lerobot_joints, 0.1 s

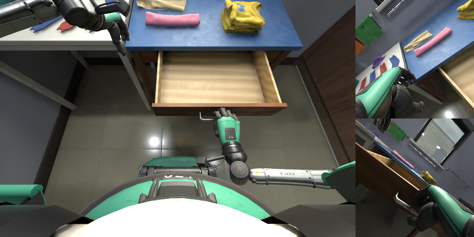R joints 34 64 -97 134 -57 -82 109, 340 -159 682, 55 0 -84, 84 -1 55, 35, tips 15 23 124, 21 71 125, 3 76 126, -13 71 122, -28 74 109. L joints 92 60 -85 111 51 -63 61, 587 197 834, 5 -5 -100, -100 0 -5, 56, tips 15 -11 124, 21 -82 125, 4 -82 125, -13 -83 122, -28 -85 109. Torso joints 164. Base. Head 0 56. Camera 163 0 1178, 35 0 -93, 0 -100 0
{"right_j1.pos": 33.9, "right_j2.pos": 63.9, "right_j3.pos": -97.0, "right_j4.pos": 134.1, "right_j5.pos": -56.7, "right_j6.pos": -81.7, "right_j7.pos": 108.5, "right_grip.pos": 37, "right_thumb_x.pos": 15.1, "right_thumb_y.pos": 23.2, "right_thumb_z.pos": 124.1, "right_index_x.pos": 20.8, "right_index_y.pos": 71.0, "right_index_z.pos": 125.3, "right_middle_x.pos": 3.4, "right_middle_y.pos": 76.1, "right_middle_z.pos": 126.1, "right_ring_x.pos": -12.8, "right_ring_y.pos": 71.2, "right_ring_z.pos": 121.9, "right_little_x.pos": -27.7, "right_little_y.pos": 74.0, "right_little_z.pos": 109.1, "left_j1.pos": 91.6, "left_j2.pos": 59.7, "left_j3.pos": -84.7, "left_j4.pos": 111.0, "left_j5.pos": 50.6, "left_j6.pos": -62.5, "left_j7.pos": 60.6, "left_grip.pos": 58, "left_thumb_x.pos": 15.0, "left_thumb_y.pos": -11.2, "left_thumb_z.pos": 124.3, "left_index_x.pos": 20.7, "left_index_y.pos": -82.2, "left_index_z.pos": 125.1, "left_middle_x.pos": 4.1, "left_middle_y.pos": -82.2, "left_middle_z.pos": 124.9, "left_ring_x.pos": -12.5, "left_ring_y.pos": -82.9, "left_ring_z.pos": 121.6, "left_little_x.pos": -27.8, "left_little_y.pos": -85.3, "left_little_z.pos": 108.8, "t1.pos": 164.1, "forward.pos": 0.0, "left.pos": 0.0, "turn_left.pos": 0.0, "pan.pos": -0.1, "tilt.pos": 56.0}

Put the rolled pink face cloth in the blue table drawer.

{"right_j1.pos": 33.8, "right_j2.pos": 64.2, "right_j3.pos": -97.1, "right_j4.pos": 134.6, "right_j5.pos": -56.8, "right_j6.pos": -81.6, "right_j7.pos": 108.4, "right_grip.pos": 35, "right_thumb_x.pos": 14.8, "right_thumb_y.pos": 23.9, "right_thumb_z.pos": 124.2, "right_index_x.pos": 20.7, "right_index_y.pos": 70.9, "right_index_z.pos": 125.3, "right_middle_x.pos": 4.4, "right_middle_y.pos": 71.1, "right_middle_z.pos": 125.1, "right_ring_x.pos": -13.0, "right_ring_y.pos": 70.9, "right_ring_z.pos": 122.2, "right_little_x.pos": -27.7, "right_little_y.pos": 74.3, "right_little_z.pos": 109.1, "left_j1.pos": 91.6, "left_j2.pos": 59.6, "left_j3.pos": -84.7, "left_j4.pos": 111.0, "left_j5.pos": 50.6, "left_j6.pos": -62.5, "left_j7.pos": 60.5, "left_grip.pos": 58, "left_thumb_x.pos": 15.1, "left_thumb_y.pos": -11.5, "left_thumb_z.pos": 123.7, "left_index_x.pos": 20.7, "left_index_y.pos": -82.4, "left_index_z.pos": 125.1, "left_middle_x.pos": 4.1, "left_middle_y.pos": -82.3, "left_middle_z.pos": 124.8, "left_ring_x.pos": -12.5, "left_ring_y.pos": -83.1, "left_ring_z.pos": 121.7, "left_little_x.pos": -27.8, "left_little_y.pos": -85.4, "left_little_z.pos": 108.7, "t1.pos": 164.0, "forward.pos": -0.1, "left.pos": 0.0, "turn_left.pos": 0.0, "pan.pos": -0.1, "tilt.pos": 55.8}
